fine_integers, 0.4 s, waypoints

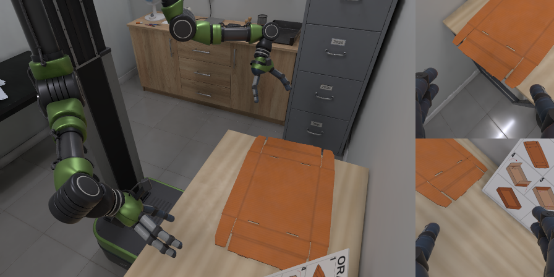R 521 -382 994, 76 23 -61, 57 -68 46, 122, tips 0 -70 147, 12 69 148, -12 69 148. L 552 328 989, 55 -34 -76, -72 -65 -23, 122, tips 0 70 147, 12 -69 147, -12 -69 147. Base. Camera 790 -667 1595, -37 67 -64, 89 45 -4
52140,-38195,99352,24190,11869,13104,12227,0,-7002,14670,1151,6935,14759,-1152,6935,14759,55208,32822,98903,25902,-12762,10538,12219,0,7002,14660,1152,-6926,14741,-1152,-6926,14741,0,0,0

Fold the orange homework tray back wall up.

56948,-36446,99888,23790,12810,10345,11201,0,-6347,14510,1151,6206,14617,-1152,6206,14617,56942,30070,99155,24934,-17365,10255,11409,0,6529,14550,1152,-6477,14701,-1152,-6477,14701,-1,-10,-1
